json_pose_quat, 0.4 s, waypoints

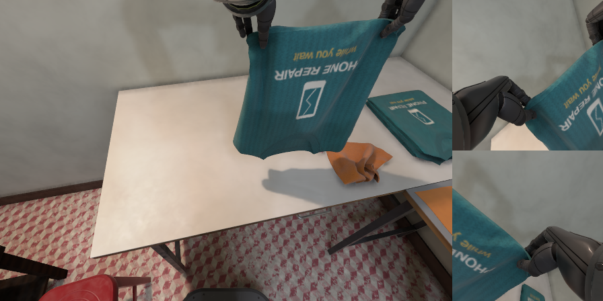R 540 -288 1255, 31 -4 -95, 95 12 30, 2, tips 15 27 104, 17 42 105, 2 40 106, -11 38 102, -24 74 92. L 503 -66 1254, 29 -23 -93, -95 5 -31, 3, tips 11 -27 105, 17 -43 106, 7 -42 106, -11 -41 103, -23 -40 92. Base. Head 0 52. Camera 129 -2 1411, 62 0 -79, 0 -100 0
{"right": {"position": [0.540, -0.288, 1.255], "rotation": [0.132, 0.659, 0.735, 0.088], "gripper": 0.002, "thumb": [0.015, 0.027, 0.104], "index": [0.017, 0.042, 0.105], "middle": [0.002, 0.040, 0.106], "ring": [-0.011, 0.038, 0.102], "little": [-0.024, 0.074, 0.092]}, "left": {"position": [0.503, -0.066, 1.254], "rotation": [0.030, -0.665, 0.723, -0.185], "gripper": 0.003, "thumb": [0.011, -0.027, 0.105], "index": [0.017, -0.043, 0.106], "middle": [0.007, -0.042, 0.106], "ring": [-0.011, -0.041, 0.103], "little": [-0.023, -0.040, 0.092]}, "base": [0.000, 0.000, 0.000], "head": [0.001, 0.902]}

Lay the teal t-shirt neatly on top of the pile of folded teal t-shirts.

{"right": {"position": [0.544, -0.329, 1.262], "rotation": [0.135, 0.595, 0.788, 0.080], "gripper": 0.000, "thumb": [0.017, 0.058, 0.089], "index": [0.015, 0.023, 0.096], "middle": [0.005, 0.029, 0.100], "little": [-0.023, 0.074, 0.092]}, "left": {"position": [0.457, -0.121, 1.261], "rotation": [0.008, -0.708, 0.676, -0.205], "gripper": 0.000, "thumb": [0.017, -0.060, 0.089], "index": [0.016, -0.023, 0.096], "middle": [0.004, -0.032, 0.100], "ring": [-0.011, -0.039, 0.102]}, "head": [-0.001, 0.902]}
